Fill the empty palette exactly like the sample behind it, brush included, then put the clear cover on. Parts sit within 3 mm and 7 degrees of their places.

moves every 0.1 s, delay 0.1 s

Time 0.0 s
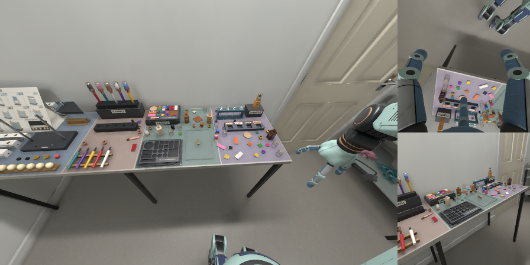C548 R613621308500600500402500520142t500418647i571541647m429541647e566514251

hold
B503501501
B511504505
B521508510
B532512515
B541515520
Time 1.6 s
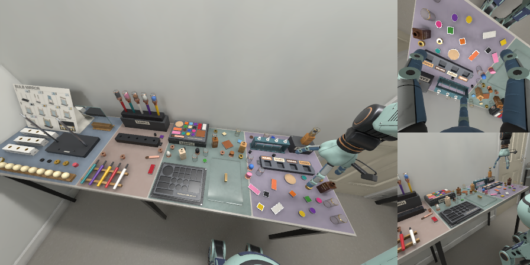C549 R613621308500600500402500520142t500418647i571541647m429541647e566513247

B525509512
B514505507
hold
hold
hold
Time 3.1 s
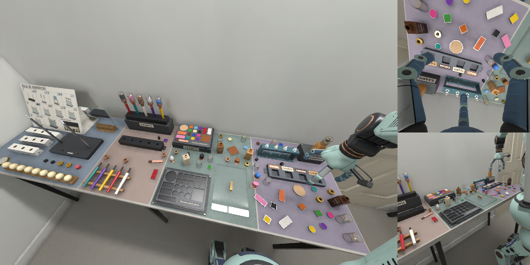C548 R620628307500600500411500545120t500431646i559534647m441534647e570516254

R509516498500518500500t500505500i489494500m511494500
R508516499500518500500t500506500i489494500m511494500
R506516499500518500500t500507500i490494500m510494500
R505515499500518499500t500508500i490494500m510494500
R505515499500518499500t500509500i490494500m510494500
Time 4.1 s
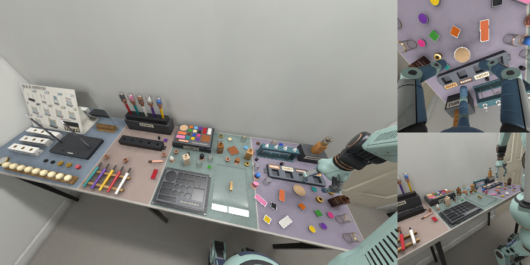C548 R627646305500600500460500592067t500457647i535520647m465520647e581523262

R502517500500518500500t500503500i496498500m504498500
R502518500500518500500t500513498i488494497m512494497
R501518499500518500500t500499501i508505502m492505502
R501518499500518500500
R500520500500518500500
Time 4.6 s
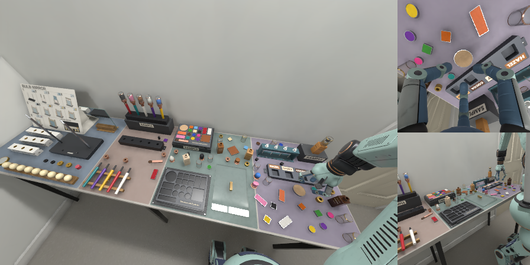C548 R628656305500600500494500600049t500465646i527516645m473516645e585527266

R500522500500517500500
R500522500500514500500
R500519500500511499500
R500511500
R500504500500502500500
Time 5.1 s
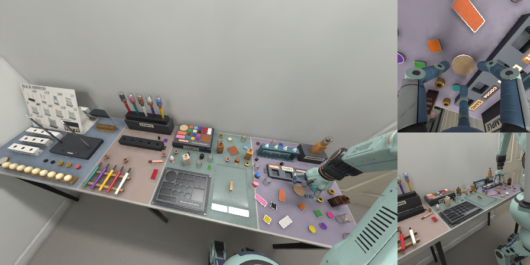C549 R628667305500600500521500598061t500461647i533519646m467519646e590533271

hold
hold
R500508499
R500517499
R500519500
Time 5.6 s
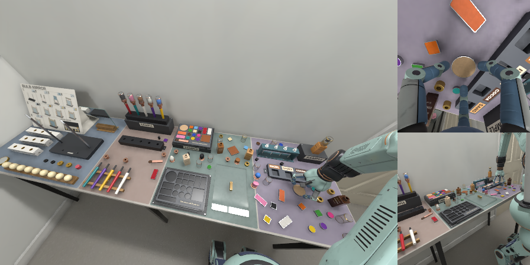C548 R628670305500600500522500598061t500461647i533519646m467519646e591535273

R500516500
R500510500
hold
hold
Rt500505500i497498501m503498501
hold
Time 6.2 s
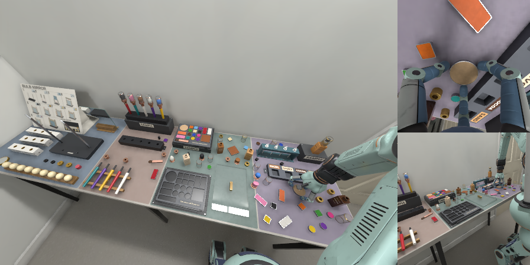C548 R628675305500600500521500598061t500461647i533519646m467519646e594538275

Rt500505500i496498501
Rt500505500i495498500m504498500
Rt500501500i499500500m505498500
Rt500503499i496498499m504498499
Rt500505498i492496498m508496498
R499503499m507496498
Rm507496498
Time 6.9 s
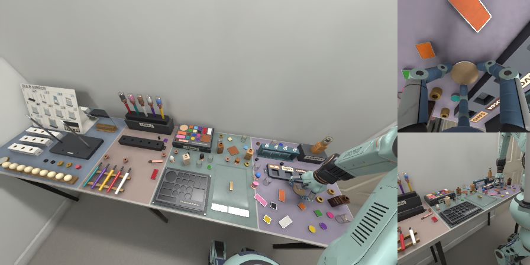C548 R628675305500600500522500598054t500467646i531518646m469518646e594538275

Rt500505499
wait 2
R500501499
R500498499
R500494500
R500490500
R500488500
R500486500
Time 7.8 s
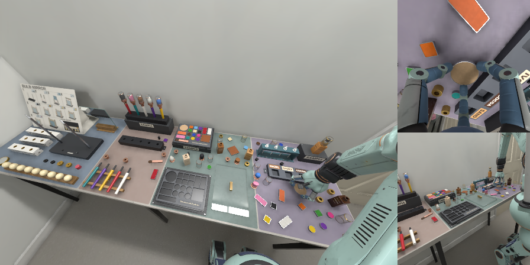C548 R628672305500600500522500598053t500467646i531518646m469517646e593537274

R500488500
R500494500
hold
R500500500
hold
R497494500
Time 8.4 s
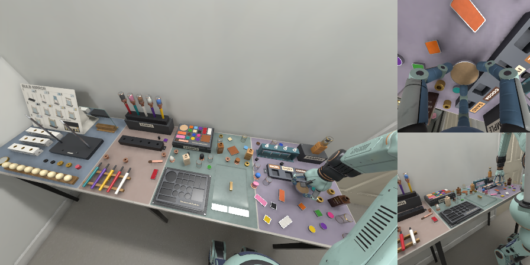C548 R628668305500600500522500598053t500467646i531518646m469517646e591534272

R493483501
R481478502
R464481503i493495498
R452487505500501500500
R448491506
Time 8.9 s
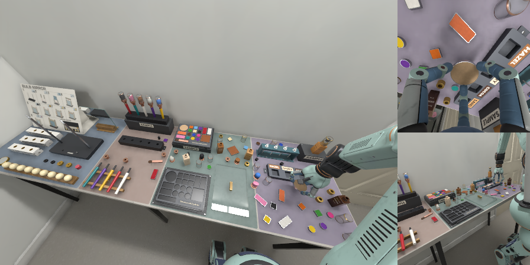C548 R619660306500600500522500598053t500467646i531518646m469517646e583528269

R448495505500501501500
R447498505500502501500
R447499506
R447499506500501501500
R447499505500502501500
